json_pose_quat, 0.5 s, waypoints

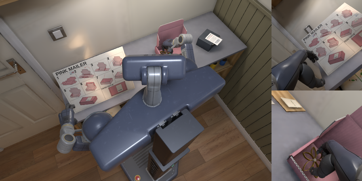R 437 -460 873, -1 1 -100, 99 12 -1, 31, tips 14 14 124, 15 74 126, 6 45 63, -10 43 56, -22 42 51. L 339 291 986, 42 -14 -90, -85 29 -44, 65, tips 15 -7 124, 24 -87 125, 6 -86 125, -10 -40 66, -22 -39 60. Base. Camera -192 195 1961, 41 -24 -88, -57 -82 -4
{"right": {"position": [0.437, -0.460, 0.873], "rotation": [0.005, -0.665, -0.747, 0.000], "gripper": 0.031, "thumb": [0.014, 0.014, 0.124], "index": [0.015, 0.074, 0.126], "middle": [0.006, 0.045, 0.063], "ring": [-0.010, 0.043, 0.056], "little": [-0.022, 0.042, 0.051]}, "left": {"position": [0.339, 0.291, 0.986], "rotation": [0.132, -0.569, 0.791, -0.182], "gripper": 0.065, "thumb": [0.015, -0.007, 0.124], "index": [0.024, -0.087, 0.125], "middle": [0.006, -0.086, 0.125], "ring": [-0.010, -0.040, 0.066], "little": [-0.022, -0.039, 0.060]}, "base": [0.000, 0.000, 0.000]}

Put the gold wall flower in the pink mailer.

{"right": {"position": [0.437, -0.460, 0.857], "rotation": [0.003, -0.665, -0.747, 0.001], "gripper": 0.016, "thumb": [0.015, 0.026, 0.123], "index": [0.016, 0.063, 0.124], "middle": [0.006, 0.044, 0.064], "little": [-0.021, 0.042, 0.051]}, "left": {"position": [0.340, 0.291, 0.986], "rotation": [0.131, -0.569, 0.791, -0.182], "middle": [0.006, -0.086, 0.126], "little": [-0.021, -0.039, 0.060]}}
